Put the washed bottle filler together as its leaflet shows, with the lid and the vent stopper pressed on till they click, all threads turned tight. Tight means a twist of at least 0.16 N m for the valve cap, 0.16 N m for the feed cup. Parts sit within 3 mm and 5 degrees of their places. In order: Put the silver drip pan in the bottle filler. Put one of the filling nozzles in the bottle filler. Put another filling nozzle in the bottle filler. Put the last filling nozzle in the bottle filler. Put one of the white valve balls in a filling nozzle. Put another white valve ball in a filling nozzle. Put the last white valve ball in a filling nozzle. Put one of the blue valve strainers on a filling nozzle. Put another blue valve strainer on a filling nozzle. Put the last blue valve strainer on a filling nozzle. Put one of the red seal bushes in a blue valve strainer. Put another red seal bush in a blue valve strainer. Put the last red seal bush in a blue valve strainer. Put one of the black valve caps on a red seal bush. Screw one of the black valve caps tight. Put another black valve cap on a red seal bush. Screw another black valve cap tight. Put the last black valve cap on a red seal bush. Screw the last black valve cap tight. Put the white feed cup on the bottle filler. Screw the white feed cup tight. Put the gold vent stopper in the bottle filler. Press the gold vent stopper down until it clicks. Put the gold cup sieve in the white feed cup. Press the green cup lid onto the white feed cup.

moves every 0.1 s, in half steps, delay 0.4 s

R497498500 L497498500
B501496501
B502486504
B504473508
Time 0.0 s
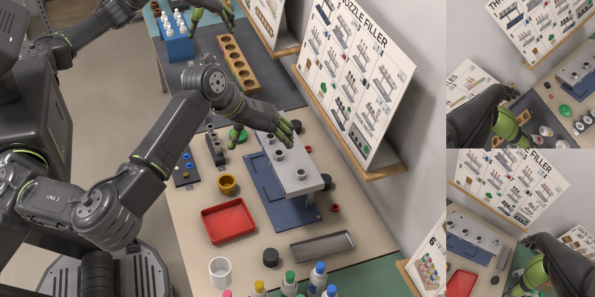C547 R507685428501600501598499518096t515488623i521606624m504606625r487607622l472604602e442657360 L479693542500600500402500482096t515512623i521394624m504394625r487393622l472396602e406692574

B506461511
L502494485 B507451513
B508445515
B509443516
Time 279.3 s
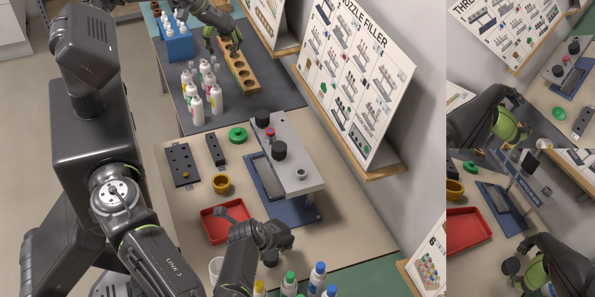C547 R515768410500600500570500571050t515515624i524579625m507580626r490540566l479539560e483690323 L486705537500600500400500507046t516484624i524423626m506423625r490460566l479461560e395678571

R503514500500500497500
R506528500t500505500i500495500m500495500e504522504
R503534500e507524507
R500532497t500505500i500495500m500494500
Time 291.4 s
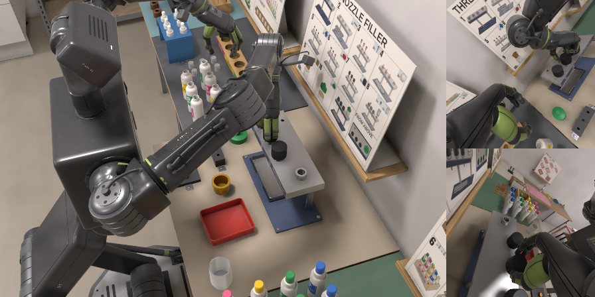C547 R518729480501600500486500401032t516522624i525568626m507570626r490542556l478542551e496669436 L486705537500600500400500508046t516484624i524423626m506423625r490460566l479461560e396678571

Rt499497500i500502500m501503500
R497496497500498500500t499495500i500504500m500504500
R497498497500484500500t499494499i499508499m499506499r500499502l501498502
R499498499500464500500t499497499m499504499r500499506l500499503e506500492
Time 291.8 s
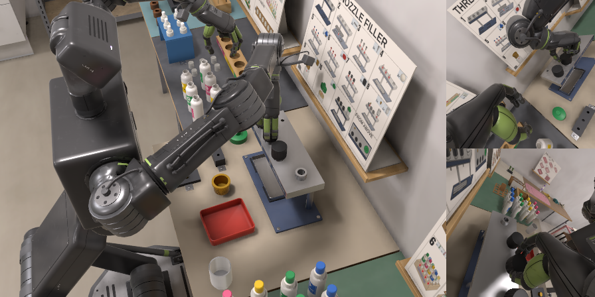C547 R518729480500600500485500401033t517521625i525569626m507571626r489543556l478542551e496669436 L486705538500600500400500508046t516484624i524423626m506423625r490460566l479461560e396678571

R499498499500438500500t499500500i499503500l501498506e518506478
R499500499501414501500r500499503e532514464
R499500499501402501500i500499500m500499500r500500502l500500503e534510454
R500498497500400500500r500500502l500500502e533506447
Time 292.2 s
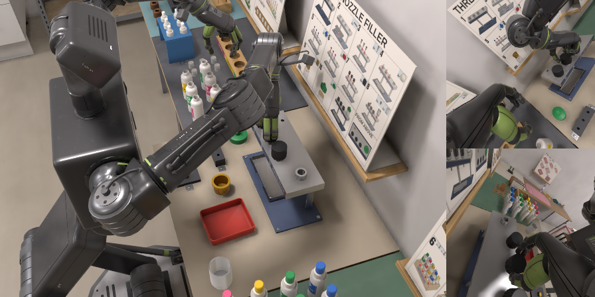C547 R518729480500600500493500400045t516516624i524576626m507577625r490541557l478541552e497668435 L486705538500600500400500508046t516484624i524423626m506423625r490460566l479461560e396678571

R497498497500400500500l500500502
R499498499501400501500r499500502
R499498499501400501500r499500502
R497498497501400501500r500500502
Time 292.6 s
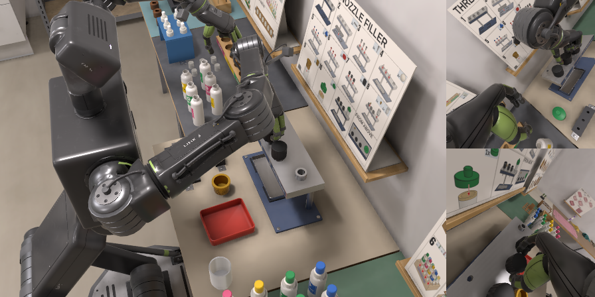C547 R518729480499600500554501416045t515517625i524577626m506577625r491541562l478540558e504670425 L486705537500600500400500508046t516484624i524423626m506423625r490460566l479461560e396678571

R497498497500400500500e525500416
R497498497500400500500
R497500497501400501500
R497498497501400501500t500504500i500496500m500497501
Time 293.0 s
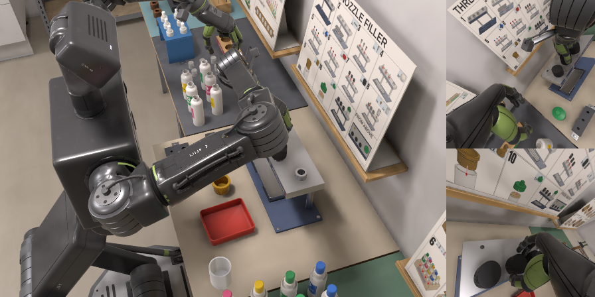C547 R518729480499600500597501475045t515517625i524577625m506577625r490541565l478539559e509666410 L486705538500600500400500508046t516484624i524423626m506423625r490460566l479461560e396678571

R499498499501402501500t500505500i500495500m500496501
R500498500501404501500t500505500i500495500m500495500e505520439
R503498500503432503500t500505500i500495500m500494500e501506462
Rt499500500i500495500m500494500
